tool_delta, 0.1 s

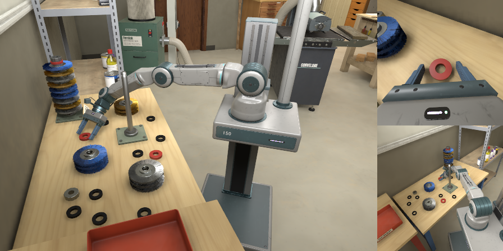R -497 712 1074, -41 64 -65, -84 0 54, 80. Base. Camera 730, 1 52 85, 100 -1 0

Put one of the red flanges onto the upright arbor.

R499500501500500500500 B500500500
